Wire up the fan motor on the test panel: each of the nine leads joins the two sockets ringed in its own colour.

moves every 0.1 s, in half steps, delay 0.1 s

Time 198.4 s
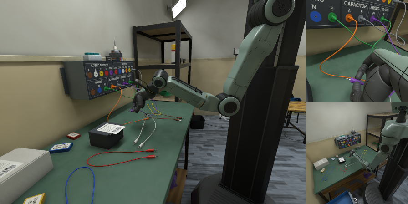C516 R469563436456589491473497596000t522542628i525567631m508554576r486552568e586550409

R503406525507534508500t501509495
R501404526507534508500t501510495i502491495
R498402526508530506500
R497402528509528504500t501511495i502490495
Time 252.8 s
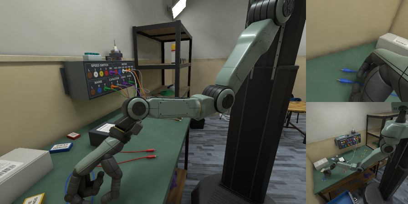C516 R462582311512590458404500474007t522537628i523576631m508552589r487548580e562535382

hold
hold
hold
R498506486499488502500
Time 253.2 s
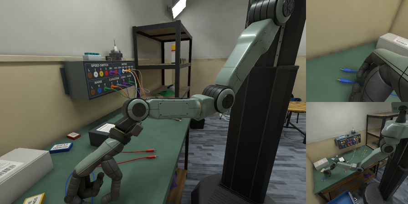C516 R462582311511590458403500474007t522537628i523576631m508552589r487548580e562535382

R499512472499478502500
R495514464498472499500
R493518462500472497500
R497526475500484500500
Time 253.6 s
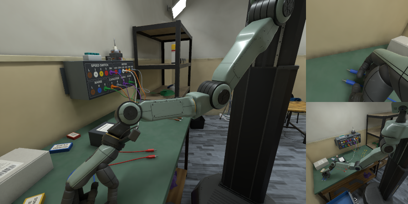C516 R462585305518590460409500458007t522537628i523576631m508552589r487548580e557530380

R504534488500494500500
R511526498
R515512504
R514510505
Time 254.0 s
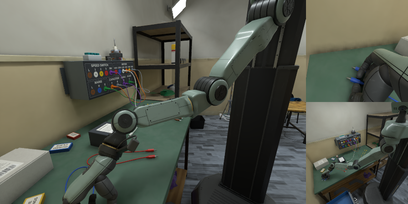C516 R463590302521590461412500453007t522537628i523576631m508552589r487548580e552526378

R508510503
hold
hold
Ri500498500
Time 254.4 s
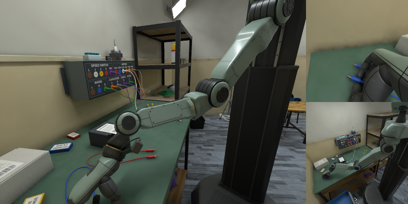C516 R465592303521590461412500453007t522537628i524575631m508552589r487548580e555528379

Rt500504501i501495500
Ri501495500
Ri501495500
Rt500503500i501495500
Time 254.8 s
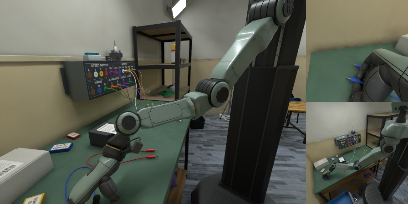C516 R465592303521590461412500453002t523540629i524571631m508553589r487548580e555528379

Ri500495500
Rt500499499i500499499
R500502500t500501498i500498498r500500499
Rt500503498i501496497m500500496r500500497
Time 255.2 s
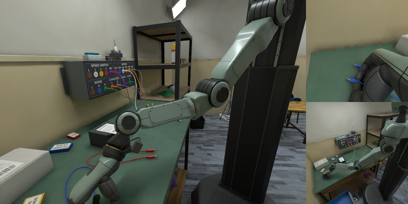C516 R465592303521590461411500453000t523541629i525568631m508553589r487548580e554528379

Rt500505498r500500496
Rt500504499
Rt500503499i500498499m500500496r500500496
Rt500502500i500498500m500500496
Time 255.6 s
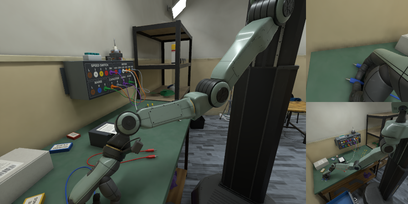C516 R465592303521590461412500453000t523542628i525567630m508553585r487548576e555528379

Rr500501497
Rm500500498
R500498500t500503499i500497498r500502499
R500478500i501496498m500501497r500501498
R498454499t501504498r500501497
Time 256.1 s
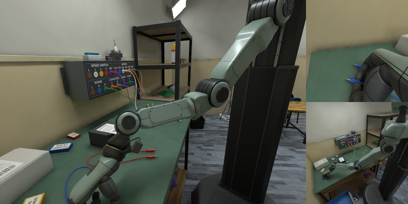C516 R465592303521590461412500453000t522541628i525567631m508553581r487549572e555528379

R497426500t501505498i501495498m500500497r500501497
R497412508500504500500m500500497r500501497
R488422539501522498500r500501498
R481442574502540494500t501506497i501494497
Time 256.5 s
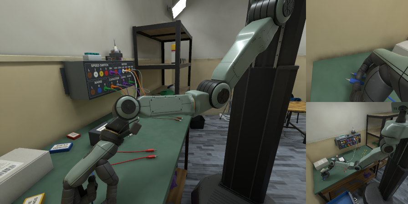C516 R464577304520590461411500455000t522542628i525567631m508553578r487551569e556529380

R479462594500550493500t501508497i501493497
R477476603498554496500i501492496
R480484603497556498500t501510496
R482484602497556500500t501510495i502491495
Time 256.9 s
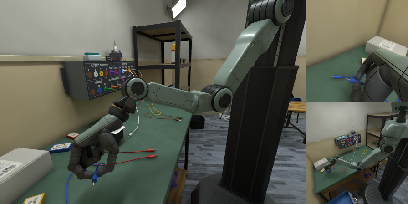C516 R459567322508589455401503488000t523542628i525566631m508553576r487551568e562536386

R484480603497556500500
R487478603496556499500
R490476603497556500500
R491474601497556500500
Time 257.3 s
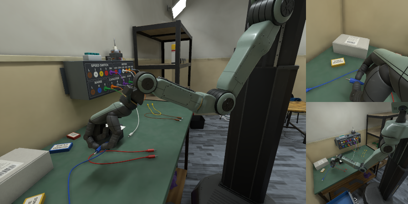C516 R455563345488587453405504530000t523542628i525567631m508553576r487551568e569541392

R490468596497556500500
R489468594500558500500
R487468593500558497500
R487470590500556497500
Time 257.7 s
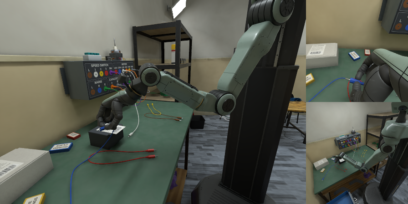C516 R452556366469586460426505567000t523542628i525567631m508553576r487551568e570542394

R485470592500556497500
R485470592497556498500
R487468593498556499500
R490470596498558499500
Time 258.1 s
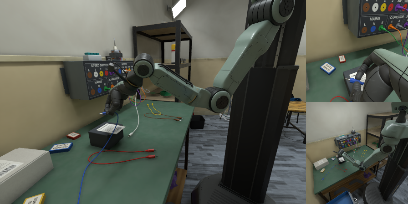C516 R448549387456586473460508591000t523542628i525567631m508553576r487551568e564539394

R493468595497558500500
R494466594497556500500
R497466593499556502500
R498466592500558503500
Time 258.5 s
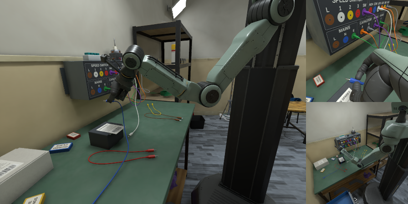C516 R446542408448585492502511599000t523542628i525567631m508553576r487551568e554532396

R492466590502556501500
R483470585500552500500
R463490565500536497500
R446510542499518494500
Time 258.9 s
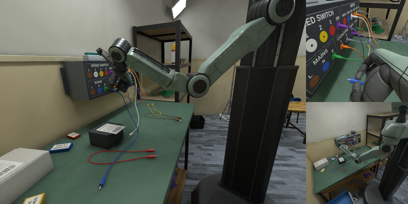C516 R445535429448584513542512590000t523542628i525567631m508553576r487551568e542522400

R445514526499508494500
R455510519
R472504511
R489500504
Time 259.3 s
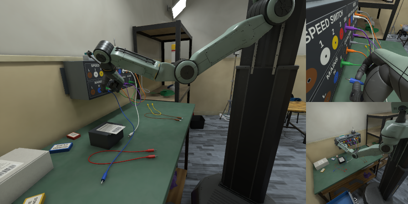C516 R434537437452586518551510586000t523542628i525567631m508553576r487551568e532508403

Rt501509496i501492495m500501499
Rt501505498i501495497
Rt501504498i501496498
Ri501496498
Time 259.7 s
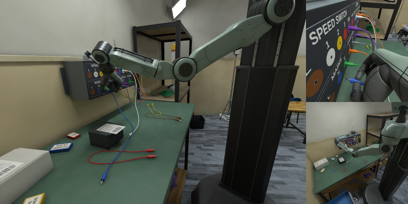C516 R432537437452586517550511586000t523542629i525567631m508554575r487551568e531507403

R498500499
R492500501
R484500505
R484500505
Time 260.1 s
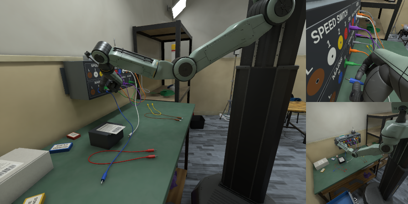C516 R431537437452586517550511586000t523542629i525567631m508554575r487551568e530506403

R489500504
R493498502
R496498502
R496498502
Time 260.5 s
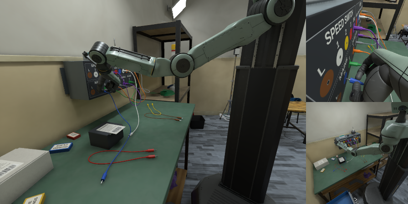C516 R429537438452586517550511586000t523542629i525567631m508554575r487551568e528502403

R494498501
R496496502
R496494502t501506498i501495497
Ri501494497
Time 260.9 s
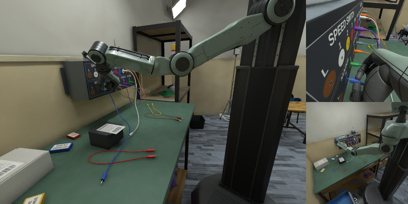C516 R428537438452586517550511586000t523542628i525567631m508554575r487551568e528501404

Rt501508497i501493496
Ri501492495
Rt502509496i502491495
R499500502t502512495i502488494m500499501
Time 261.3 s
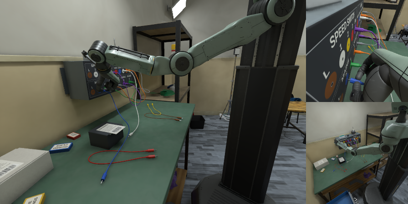C516 R428536439452586517550511586000t522542628i525567631m508554575r487551568e528501404

R498498503t503519490i504482489m500499502r500500501
R498498506t504524486i505478485m500500501
Ri505478484r499500500
R496500505t504525485i505477483r500500499
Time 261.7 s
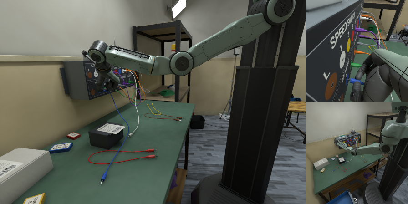C516 R428536439452586517550511586000t522543629i525567631m508554577r487551568e528501404

R495500506
R492500507i505476483
R491500506
R490500507
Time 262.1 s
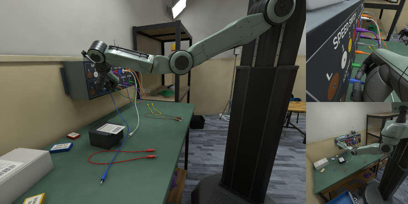C516 R427536439452586517550511586000t522543629i525567631m508554576r487551567e527500404

R487500508
R484500508
R484500508
R484500508
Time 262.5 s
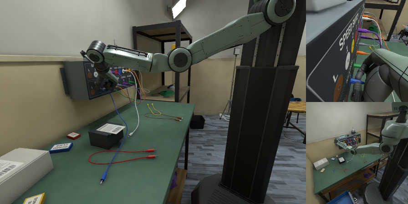C516 R425536440452586517550510586000t521543628i525567631m508554576r487551567e526497404

R484500508
R481502508
R483502509
R496504502500500500500
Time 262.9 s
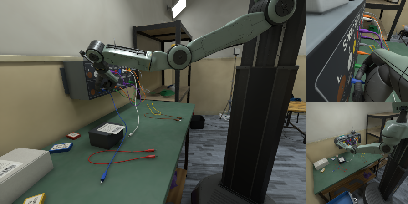C516 R425536440452586517550510586000t519544628i525567632m508554576r487551567e525495405

R496504502
hold
hold
hold
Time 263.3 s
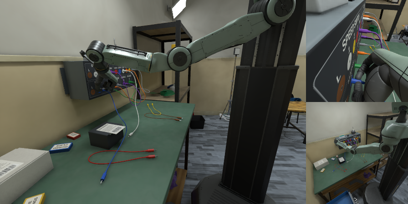C516 R425536440452586518550510586000t519544628i525567632m508554576r487551567e525496404

hold
R496502505
R502502501
R507502500
R507502500
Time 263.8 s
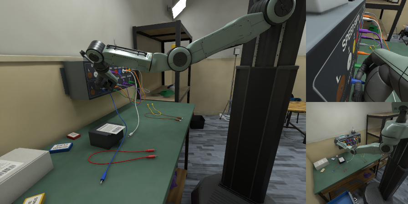C516 R425536440452586517550510586000t519544628i525567632m508554576r487551567e525497404

hold
hold
R503502500t502513493i502487492
R501502498t499500500i500499500
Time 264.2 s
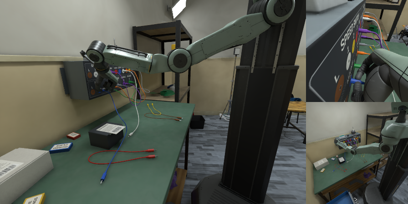C516 R425536440452586517550510586000t520543628i525567632m508554576r487551567e526498404

R501502498t500499500i500501500
R504498498
R517486491t500499500i500501500
R535472484t500499500i500501500
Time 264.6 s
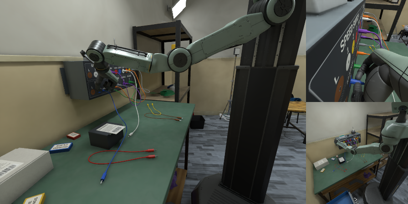C516 R426536440452586517550510586000t520542629i525568632m508554576r487551567e526497404

R553470477t500495499i500505499m500500501r500500501
R565478474t501494500i499508499m500499506r500498506
R564492466500494500500t502496500i499506499m500498509r500499506
R553514450500476497500t502499501m500498509r500499506
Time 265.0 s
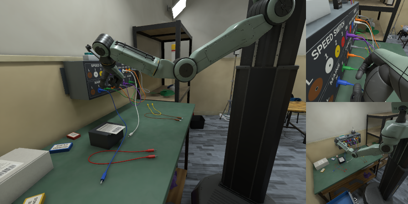C516 R436530435452586517550511586006t520538628i524573631m508554578r487551569e532509402

R540534437499460494500m499500507r500499506
R525542434499452494500t501501500r500499506
R511542436500448497500m500500503
R504542435501448498500
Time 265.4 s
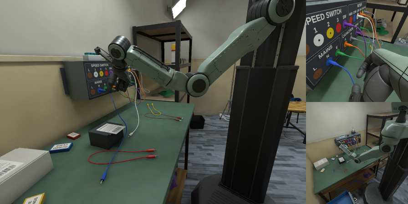C516 R445536422451587504526510596008t522537629i524576631m508552588r487549577e545524399

R503540437503448500500m500500501
R507536435504446501500r500499501
R511534436503446502500
R514534435503448502500
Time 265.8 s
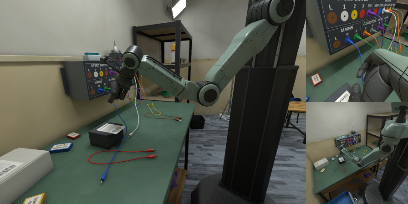C516 R446545407454588487486508599007t522537629i524576631m508552589r487549579e556534397

R515534434505448504500
R515536434505446504500
R515536434503446502500
R518536433502448501500
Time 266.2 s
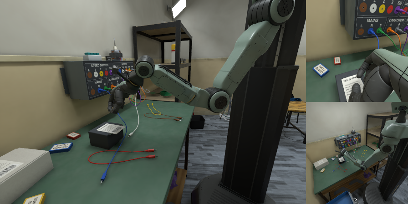C516 R450553392461588473448503585007t522537629i524576631m508552589r487548580e567541398

R519536432500448500500
R518536431501446498500
R519536432502446497500
R519532432501448498500
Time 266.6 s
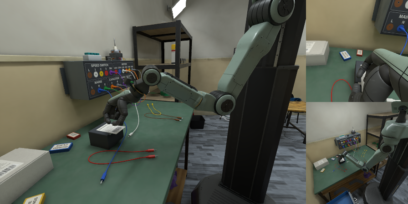C516 R455561376475589462418502557007t522537629i524576631m508552589r487548580e574545399

R521532433502448501500
R520538437502450501500
R517542448500456500500
R514548465499470502500
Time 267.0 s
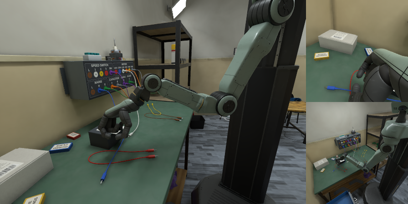C516 R460568361491590458402501522007t522537629i524576631m508552589r487548580e575546399

R509544482499484502500
R505524494
R501504498
hold
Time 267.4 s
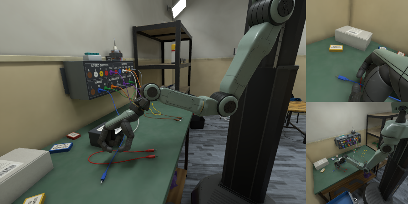C516 R463576356497590457400500506007t522537629i524576631m508552589r487548580e577546399

hold
R485516481500496500500
R470532460499494502500
R462540448500492500500
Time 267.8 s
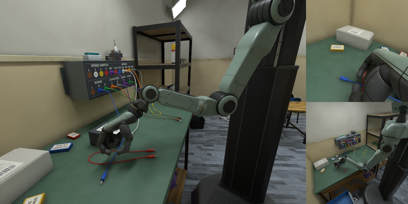C516 R460579353498590456400500505007t522537629i524576631m508552589r487548580e575546399

R463544447500492500500
R475542463
R493540482
R502530494
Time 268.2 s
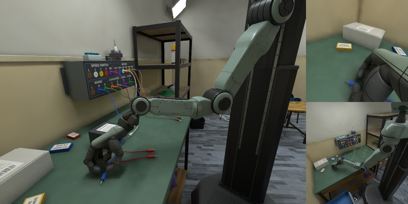C516 R454588344500590456400500500007t522537629i524576631m508552589r487548580e568541395

R501520498
R500510500
hold
hold
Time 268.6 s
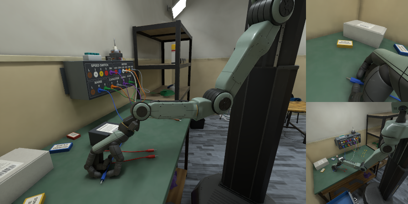C516 R454592344500590456400500501007t523538628i524576631m508552589r487548580e568541395

Ri500498500
Rt500504500i501495500
hold
Ri501495500
Rt499502500i500495500
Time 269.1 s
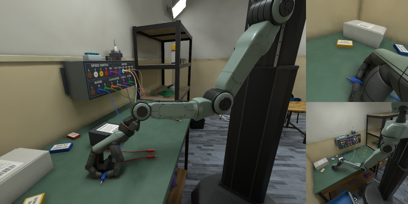C516 R454592344500590456400500501002t523541628i525571631m508552589r487548580e568541395

Rt499502500i500495500
Rt500498500i500499499
Rt500500499i500498498m500500499r500500499
Rt500503498i501496497m500500496r500500496
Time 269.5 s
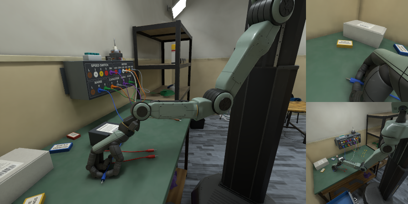C516 R454592344500590456400500501000t523541628i524569631m508552589r487548580e568541395

Rt500505498
Rm500500496r500500496
Rt501506498i501495498m500500496r500500496
Rt500503499i500497499m500500496
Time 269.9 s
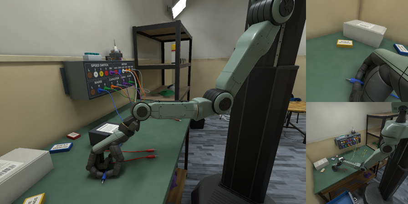C516 R454592344500590456400500501000t523542628i525567630m508552585r487548576e568541395

Rt500502500i500498500m500500496r500500497
Rm500500497r500501497
R500496500t500503499r500501498
R507478500i501496498m500501498r500501498
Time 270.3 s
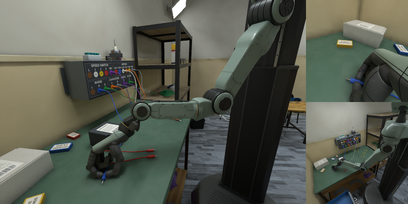C516 R454592344500590456400500501000t522542628i525568631m508553580r487549571e568541395

R518456499t501504498m500501497r500501498
R534436501t501505498i501495498r500501498
R546424510500502500500t501506498i501495498m500501498r500501498
R544422538503512500500t501507497i501494497r500501498
